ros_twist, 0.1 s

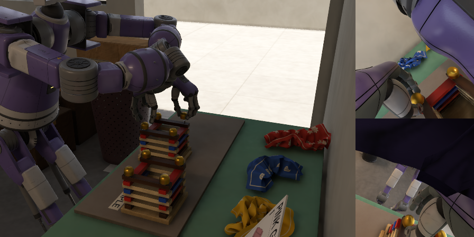R 418 -25 164, 0 0 -100, -99 17 0, 33, tips 15 23 125, 24 70 126, 6 71 125, -10 41 66. L 513 77 155, 0 0 -100, -99 17 0, 18, tips 15 -31 124, 24 -65 125, 7 -64 125, -10 -42 56. Base. Camera 922 -1007 634, -34 85 -39, 93 37 1

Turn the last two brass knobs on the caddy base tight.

right_twist: {linear: {x: 0.000, y: 0.000, z: -0.030}, angular: {x: 0.00, y: 0.00, z: 0.00}}
right_gripper: {position: 0.033}
right_thumb: {thumb_x: 0.000, thumb_y: 0.000, thumb_z: 0.000}
right_index: {index_x: 0.000, index_y: 0.000, index_z: 0.000}
right_middle: {middle_x: 0.000, middle_y: 0.000, middle_z: 0.000}
right_ring: {ring_x: 0.000, ring_y: 0.000, ring_z: 0.000}
left_twist: {linear: {x: 0.007, y: 0.005, z: -0.011}, angular: {x: 0.00, y: 0.00, z: 0.00}}
left_gripper: {position: 0.004}
left_thumb: {thumb_x: 0.000, thumb_y: 0.000, thumb_z: 0.000}
left_index: {index_x: 0.000, index_y: 0.000, index_z: 0.000}
left_middle: {middle_x: 0.000, middle_y: 0.000, middle_z: 0.000}
left_ring: {ring_x: 0.000, ring_y: 0.000, ring_z: 0.000}
cmd_vel: {linear: {x: 0.000, y: 0.000}, angular: {z: 0.00}}
